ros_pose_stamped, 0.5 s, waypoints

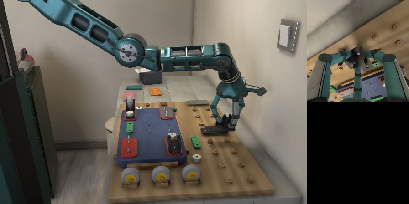R 681 36 903, 0 0 -100, -78 -62 0, 38, tips 0 -27 152, 23 13 151, -24 14 152. Base. Camera 497 -789 1323, -8 91 -40, 100 8 -1
pose: {position: {x: 0.6812, y: 0.0361, z: 0.9029}, orientation: {x: 0.900, y: -0.436, z: -0.001, w: 0.002}}
gripper: {position: 0.0382}
thumb: {thumb_x: 0.0000, thumb_y: -0.0274, thumb_z: 0.1519}
index: {index_x: 0.0234, index_y: 0.0135, index_z: 0.1513}
middle: {middle_x: -0.0241, middle_y: 0.0139, middle_z: 0.1520}
base: {forward: 0.0000, left: 0.0000, turn_left: 0.000}

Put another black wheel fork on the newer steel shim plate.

pose: {position: {x: 0.6816, y: 0.0361, z: 0.9482}, orientation: {x: 0.900, y: -0.435, z: -0.001, w: 0.002}}
gripper: {position: 0.0232}
thumb: {thumb_x: 0.0000, thumb_y: -0.0186, thumb_z: 0.1488}
index: {index_x: 0.0137, index_y: 0.0077, index_z: 0.1475}
middle: {middle_x: -0.0121, middle_y: 0.0059, middle_z: 0.1460}
